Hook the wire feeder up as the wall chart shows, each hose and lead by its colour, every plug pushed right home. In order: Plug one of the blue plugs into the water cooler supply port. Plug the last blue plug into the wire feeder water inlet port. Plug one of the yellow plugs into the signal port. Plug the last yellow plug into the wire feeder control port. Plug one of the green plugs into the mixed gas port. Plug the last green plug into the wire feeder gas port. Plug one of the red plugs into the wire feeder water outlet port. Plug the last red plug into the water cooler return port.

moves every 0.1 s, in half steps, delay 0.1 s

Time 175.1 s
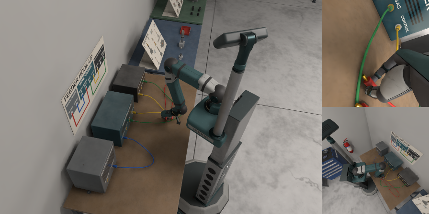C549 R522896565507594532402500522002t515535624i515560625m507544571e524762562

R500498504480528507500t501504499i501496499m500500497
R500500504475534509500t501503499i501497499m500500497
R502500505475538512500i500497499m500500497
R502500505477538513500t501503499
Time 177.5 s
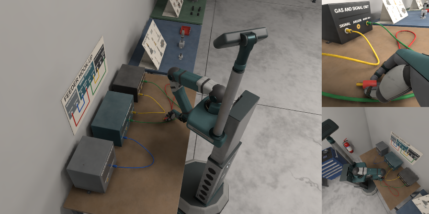C549 R523896565428569497496500600005t515533624i516562625m507544566e531788570

hold
hold
hold
hold
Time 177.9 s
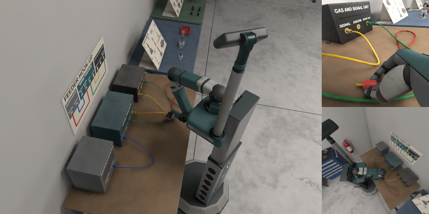C549 R523897565428569497496500600005t515533624i516562625m507544566e531788570

hold
hold
hold
hold
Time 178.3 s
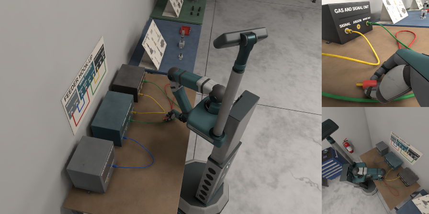C549 R523897565428569497496500600005t515533624i516562625m507544566e531788570

Rt501511497i502488497
R499494502t502521493i504478492
R499484502t503528488i505472487m500500499
R502472501t503525490i503475489m500501498
